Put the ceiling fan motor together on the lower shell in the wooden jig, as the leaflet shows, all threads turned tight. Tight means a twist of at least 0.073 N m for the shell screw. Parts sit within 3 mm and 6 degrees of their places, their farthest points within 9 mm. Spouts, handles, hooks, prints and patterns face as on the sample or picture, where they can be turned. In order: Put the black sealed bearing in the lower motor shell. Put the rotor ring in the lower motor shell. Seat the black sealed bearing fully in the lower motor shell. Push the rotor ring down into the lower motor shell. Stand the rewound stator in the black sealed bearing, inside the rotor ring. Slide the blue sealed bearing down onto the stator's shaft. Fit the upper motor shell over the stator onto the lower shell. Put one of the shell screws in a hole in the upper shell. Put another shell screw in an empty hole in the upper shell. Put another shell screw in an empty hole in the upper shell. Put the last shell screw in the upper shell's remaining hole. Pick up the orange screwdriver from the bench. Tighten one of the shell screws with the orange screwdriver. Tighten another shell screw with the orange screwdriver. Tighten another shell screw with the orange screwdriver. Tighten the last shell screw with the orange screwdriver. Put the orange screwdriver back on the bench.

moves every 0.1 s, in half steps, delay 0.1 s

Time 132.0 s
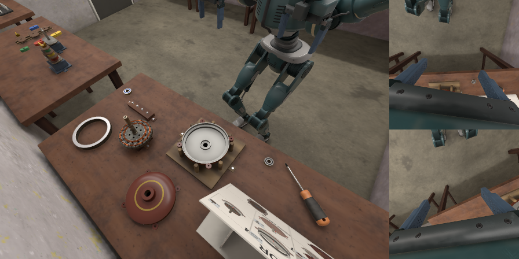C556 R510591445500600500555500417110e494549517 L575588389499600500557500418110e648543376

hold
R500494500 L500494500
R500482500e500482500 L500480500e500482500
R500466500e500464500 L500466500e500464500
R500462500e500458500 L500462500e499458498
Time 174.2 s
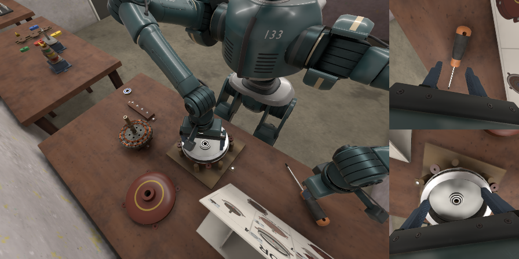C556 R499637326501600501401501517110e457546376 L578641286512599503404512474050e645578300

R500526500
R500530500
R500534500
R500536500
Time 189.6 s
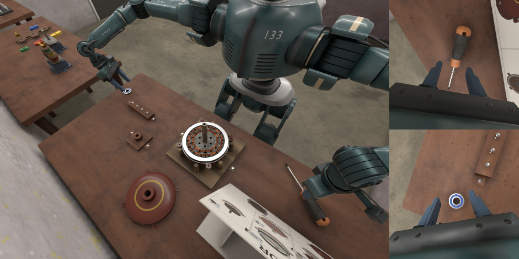C556 R404647420546588492484500401060e436579468 L578641286512599503404512474050e645578300

R499500498
hold
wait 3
R500498497
hold
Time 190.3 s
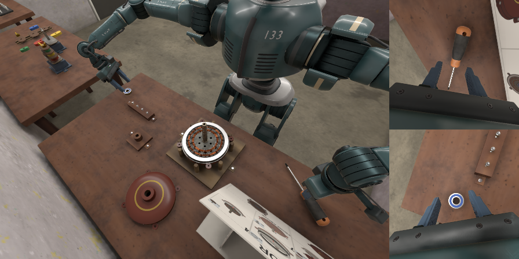C556 R404647420546588492484500401060e436579468 L578641286512599503404512474050e645578300

R499500498
hold
hold
R498518501
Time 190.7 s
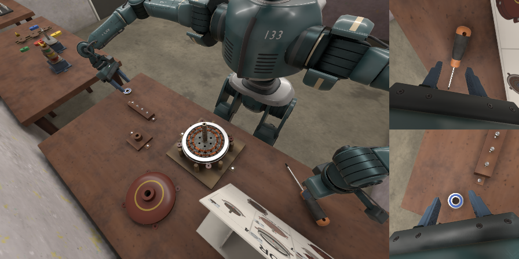C556 R404647419546588492484500401060e436579468 L578641286512599503404512474050e645578300

R494536502
R494542502
R497536503
R500522500
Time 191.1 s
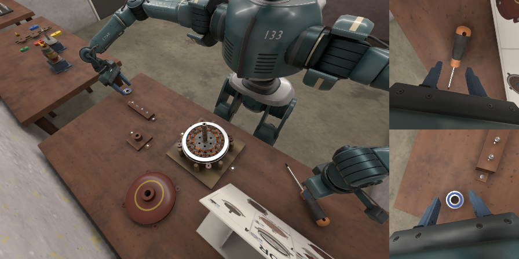C556 R403655420547588492484500401060e434579465 L578641286512599503404512474050e645578300

hold
hold
R500500500
R500500500500500500460
R500500500500500500460
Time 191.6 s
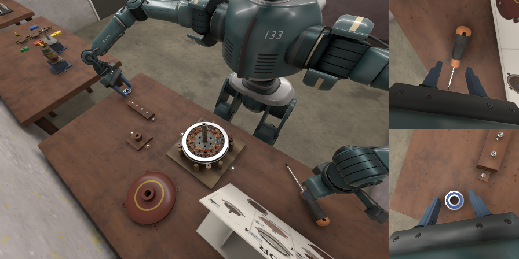C556 R403656420546588492484500401058e434580465 L578641286512599503404512474050e645578300

R500500500500500500460
R500500500500500500460
R500500500500500500460
hold
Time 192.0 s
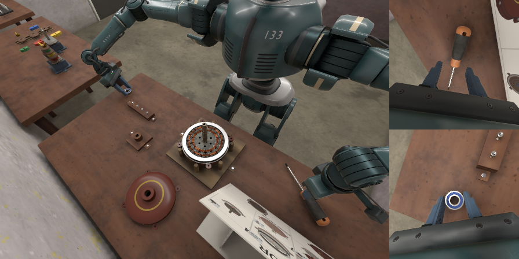C556 R403656420547588492484500401039e434580465 L578641286512599503404512474050e645578300

R500496500
R502480499
R506462495
R528452474
R550450454
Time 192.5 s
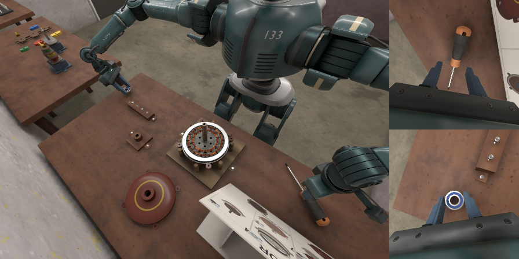C556 R405649418546588492484500401039e435579467 L578641286512599503404512474050e645578300

R567452440
R574454435
R577456433
R575456431
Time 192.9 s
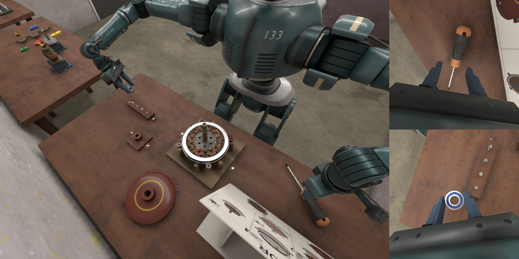C556 R418641407546589493484500401039e437579470 L578641286512599503404512474050e645578300

R575454431
R575454431499500498500
R577456430
R575458431
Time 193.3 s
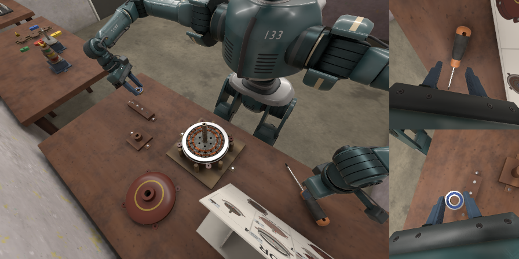C556 R434632392546589493484500401039e434577465 L578641286512599503404513474050e645578300

R577458430
R577460433
R580462430
R577464430e481466435
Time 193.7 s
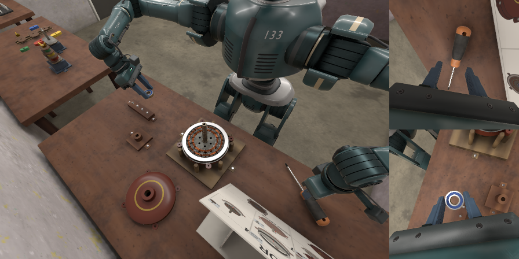C556 R450623378546589493484500401039e430573455 L578641286512599503404513474050e645578300

R577466430e483462429
R580468427e487462423
R580472427e490468418
R580472427e496464413
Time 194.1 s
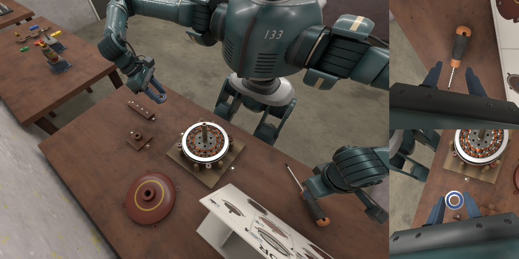C556 R469616362546589493484501401039e427565438 L578641286512599503404513474050e645578300

R578472428
R578474428
R580474427
R580474430e524468406
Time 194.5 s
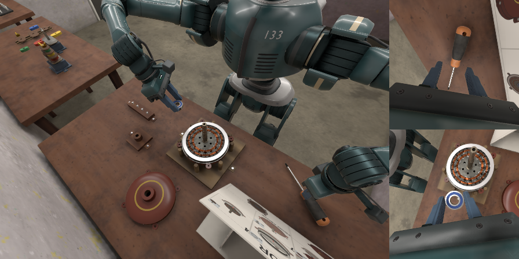C556 R483611349546588493484501401039e429558418 L578641286512599503404513474050e645578300

R578474431e531468411
R572480436e532472419
R550500454
R529516472
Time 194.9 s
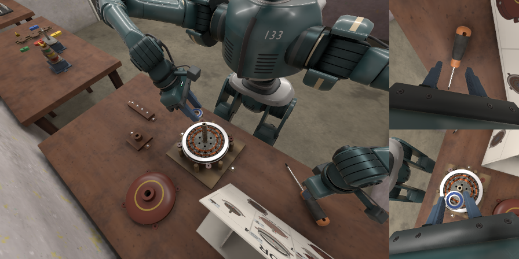C556 R499607335546588493484501401039e435553401 L578641285512599503404512474050e645578300

R511518488
hold
hold
hold
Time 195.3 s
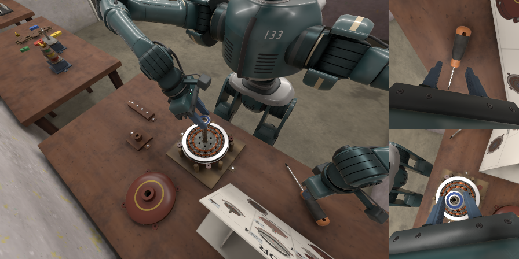C556 R501609333546588493484500401039e435554399 L578641286512599503404512474050e645578300

hold
hold
R500500503
hold
R498500501
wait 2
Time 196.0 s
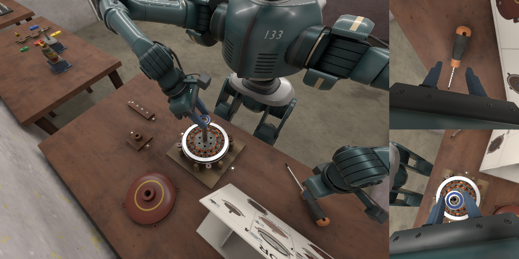C556 R501609333546588493484500401039e435554400 L578641286512599503404512474050e645578300

R501512502
R501524502
R501536502
R500540500
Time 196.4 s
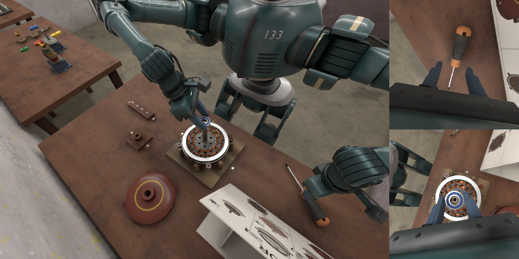C556 R501613333547588493484500401039e435556399 L578641286512599503404512474050e645578300

R500540503
R500536500
R500524500
R500514500
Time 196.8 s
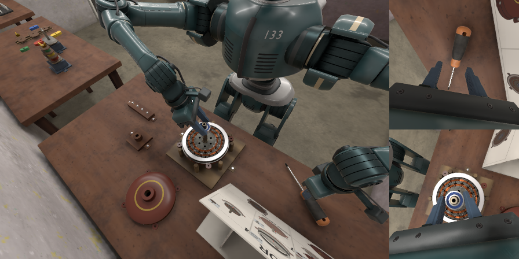C556 R501620333547588493484501401039e434559398 L578641286512599503404512474050e645578300

hold
hold
hold
R500504500498500501500
R500510500
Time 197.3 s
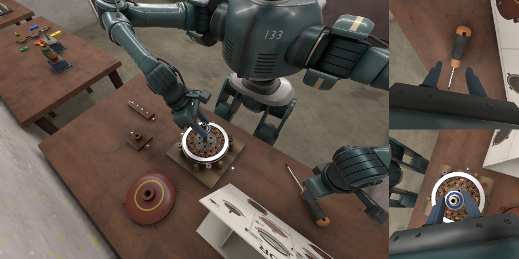C556 R501621333546588493484500401039e434559398 L578641286512599503404512474050e645578300

R500514500
R500514500
R500516500
R500518500501500502500
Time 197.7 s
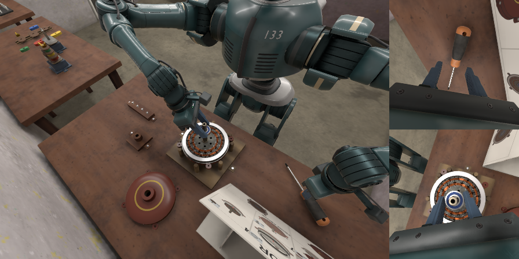C556 R501624333546588492484499401039e434560398 L578641286512599503404512474050e645578300

R500524500
R500528500e501506494
R500528500e501506494
R501524502e502506493
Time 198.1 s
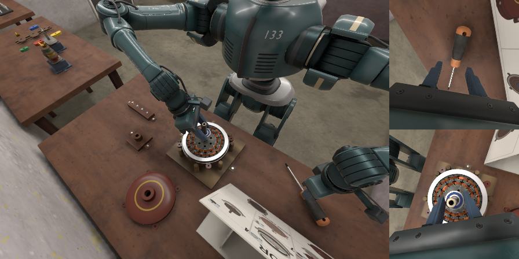C556 R501629333546589493484500401039e434562396 L578641286512599503404512474050e645578300

R501520502
R500516500
R500514500
R498512501
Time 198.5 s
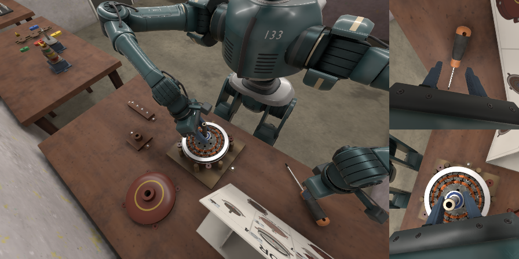C556 R501632333546589493484500401039e434563396 L578641286512599503404512474050e645578300

hold
hold
R501514502500500500510
R501514502500500500507
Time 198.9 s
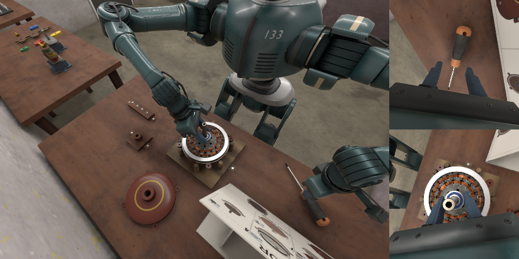C556 R501632333546589492484500401041e434564396 L578641286512599503404512474050e645578300

R502504499500500500500
hold
R500492500
R500484500
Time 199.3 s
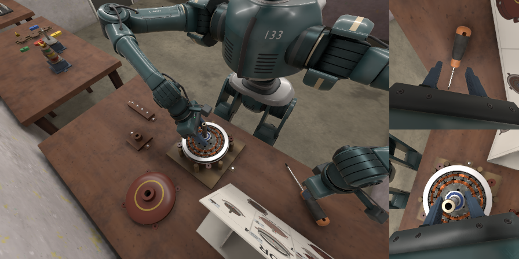C556 R501634333546589493484500401046e434564395 L578641286512599503404512474050e645578300

R500476500
R502474499
R502474499
R502472499
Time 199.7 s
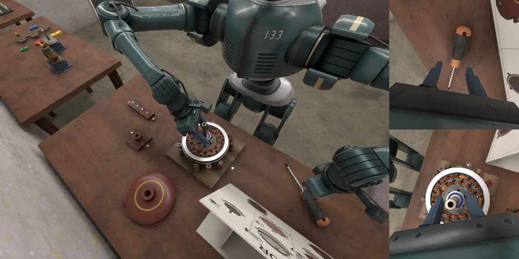C556 R502629333546589493484500401046e434562396 L578641286512599503404512474050e645578300

R502474499
R502474499
R502474499
R502474499
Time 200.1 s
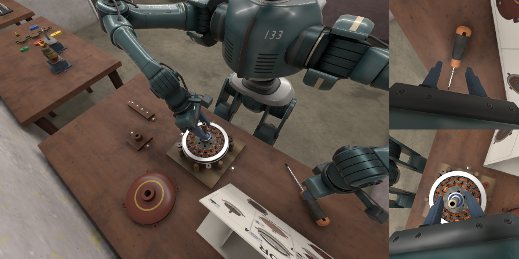C556 R502623333546589493484500401046e435559397 L578641286512599503404512474050e645578300

R500482500
R500490500
hold
hold
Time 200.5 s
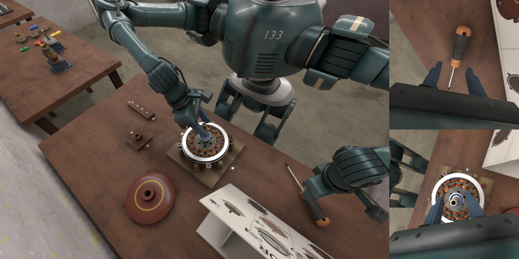C556 R502620333546589493484500401046e435558397 L578641286512599503404512474050e645578300

hold
hold
R500502500500500500478
hold
hold
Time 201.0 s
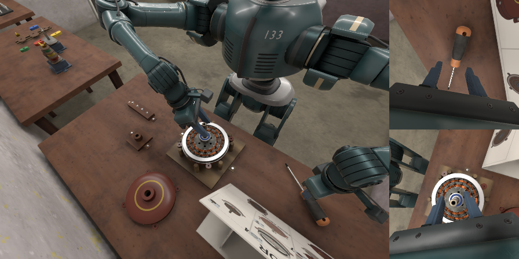C556 R502620333546589493484500401027e435558397 L578641286512599503404512474050e645578300

hold
hold
R500502500
R501508502
R501512502
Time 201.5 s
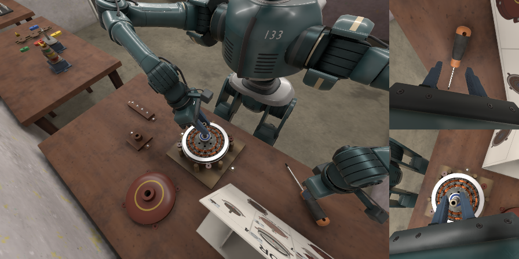C556 R502621333546589493484500401024e435559397 L578641286512599503404512474050e645578300

R500516500
R500516500
R500516500e500498500
R498516501
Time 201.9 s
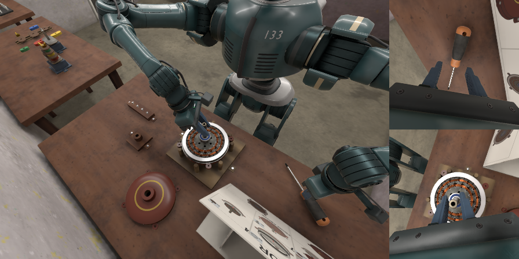C556 R502624333546589493484500401024e435560397 L578641286512599503404512474050e645578300

R498516501
R500518500
R500518500
R500516500
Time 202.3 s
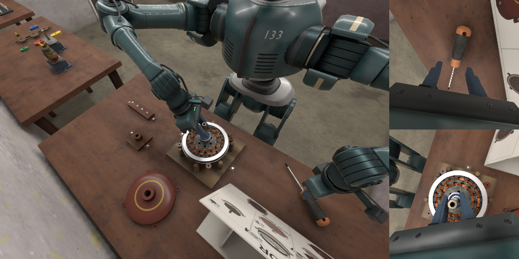C556 R502627333546589493484500401024e435561396 L578641286512599503404512474050e645578300

R500516500
R500516500
R500516500
R500518500
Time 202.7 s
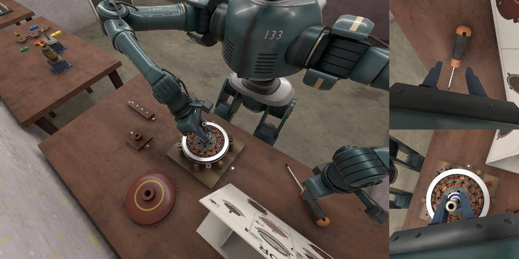C556 R502630333546589492484500401024e434562396 L578641286512599503404512474050e645578300

R500526500
R503532500
R503538500
R504544502
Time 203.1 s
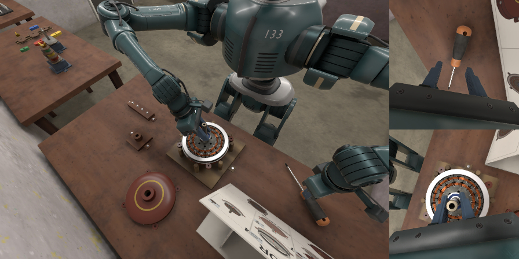C556 R502630333546588491484499401024e434563396 L578641286512599503404512474050e645578300

R504548502
R504550502
R504550502
R504544502
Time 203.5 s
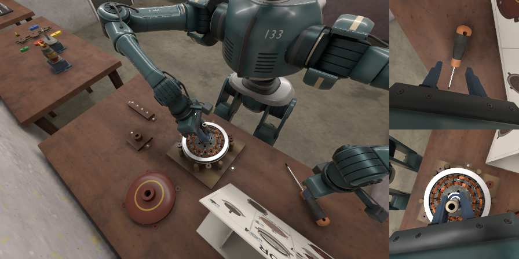C556 R502633333546588491484499401024e434564395 L578641286512599503404512474050e645578300

R504536502
R503528500
R503518500
R501512502
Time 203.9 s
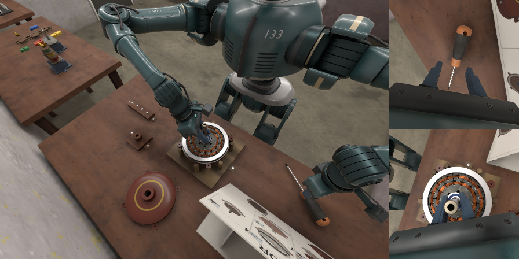C556 R502634333546588492484499401024e434564395 L578641286512599503404512474050e645578300

R501504502
hold
R500504500
hold
hold
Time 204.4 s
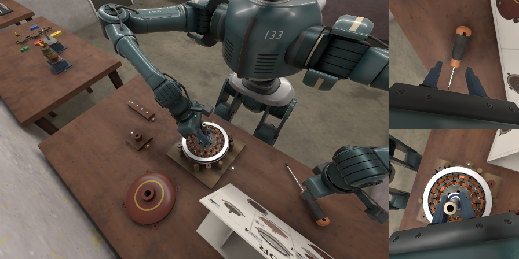C556 R502634333546589492484500401024e434564395 L578641286512599503404512474050e645578300

R500482500500500500540
R500458500
R500426500e506462511
R499404498e507452515
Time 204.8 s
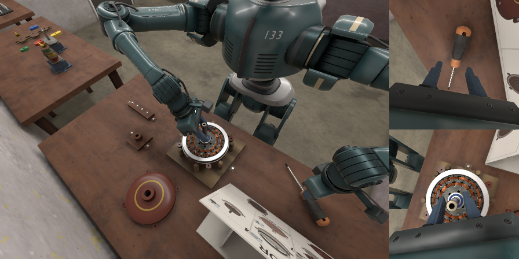C556 R502625333546589492484500401046e434560397 L578641286512599503404512474050e645578300

R492396491501504502500e510452512
R479406481504510505500e513456507
R453450458508520509500e516468492
R431496440510528515500
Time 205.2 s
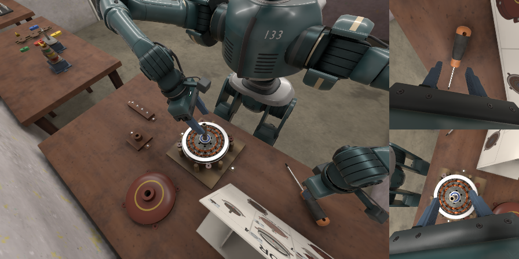C556 R497608329542590491477501403064e437551398 L578641286512599503404512474050e645578300

R420526431512532518500
R416532429511534520500
R419536432511534520500
R420540433511534520500
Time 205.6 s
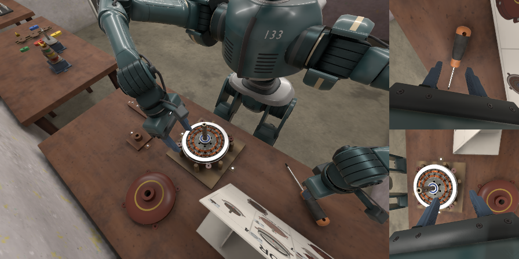C556 R481613314528596491454505411064e442552389 L578641286512599503404512474050e645578300

R424548435511534520500e536512443
R423552437511534520500
R425554437509534521500
R427558438509534521500
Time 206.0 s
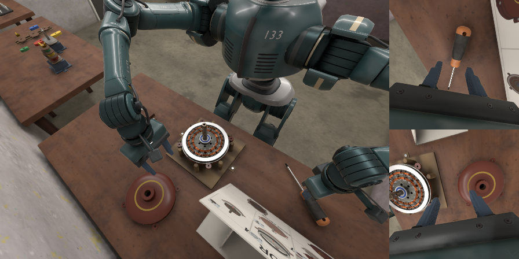C556 R465624301513599495433505425064e449556377 L578641286512599503404512474050e645578300

R431560443510532518500
R436560446508530516500
R457556463506520513500
R479548484
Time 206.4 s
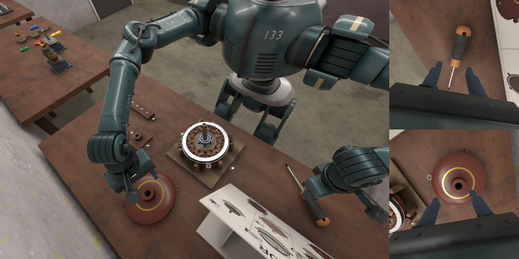C556 R453635291502600500420501441064e460569364 L578641285512599503404512474050e645578300

R493532495500502503500
hold
hold
hold
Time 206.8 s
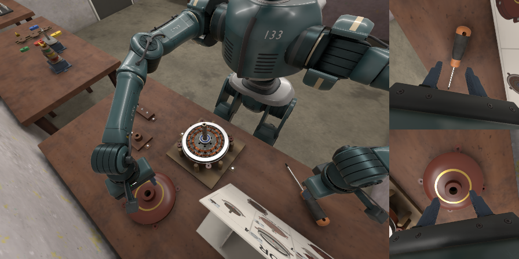C556 R452639290500600500419500441064e461571363 L578641286512599503404512474050e645578300

hold
R500514497
R502526496502500499500
R505538496
R504540499
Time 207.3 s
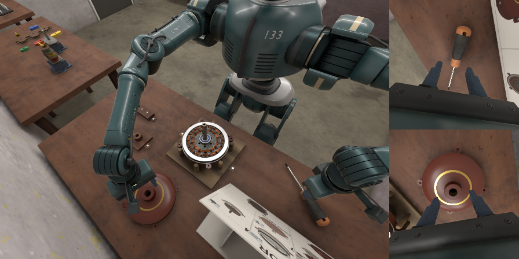C556 R452643290501600500419501441064e463575362 L578641286512599503404512474050e645578300

R503538500
R500530500
hold
R500504500
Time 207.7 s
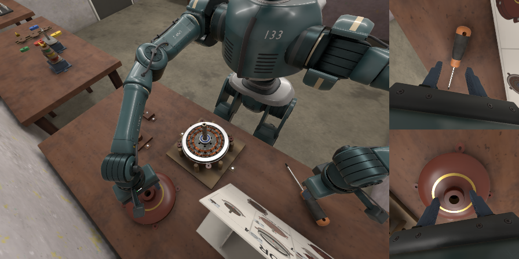C556 R452650290501600501419501441064e463579362 L578641286512599503404512474050e645578300

hold
R500500500
R500500500499500498460
R502500499499500498460
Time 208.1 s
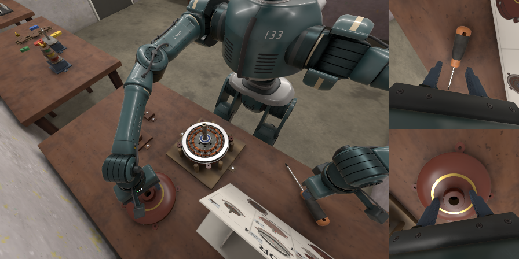C556 R452650290501600500419501441058e463579362 L578641286512599503404512474050e645578300

R500500500500500500460
R500500500500500500460
R500500500500500500460
R500500500500500500490
